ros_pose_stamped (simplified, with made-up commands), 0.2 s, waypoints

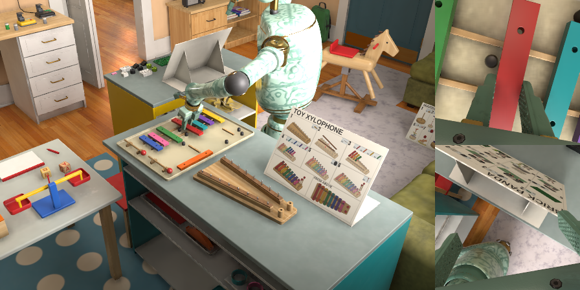R 328 -363 382, 41 -2 -91, -2 -100 1, 110. L 482 311 38, 25 -22 -94, -63 -78 1, 27. Base. Camera 196 2119 1127, 6 -83 -55, -100 -8 0
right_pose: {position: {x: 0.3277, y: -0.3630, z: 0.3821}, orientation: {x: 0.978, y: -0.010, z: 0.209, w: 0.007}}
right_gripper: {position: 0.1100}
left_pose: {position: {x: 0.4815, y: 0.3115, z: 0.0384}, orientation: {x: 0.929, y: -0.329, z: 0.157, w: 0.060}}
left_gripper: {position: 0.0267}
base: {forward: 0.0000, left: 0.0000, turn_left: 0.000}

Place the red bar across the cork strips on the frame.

right_pose: {position: {x: 0.3270, y: -0.3633, z: 0.3836}, orientation: {x: 0.977, y: -0.010, z: 0.211, w: 0.007}}
left_pose: {position: {x: 0.4730, y: 0.3299, z: 0.0737}, orientation: {x: 0.942, y: -0.289, z: 0.161, w: 0.054}}
left_gripper: {position: 0.0000}
base: {forward: -0.0001, left: -0.0002, turn_left: 0.000}
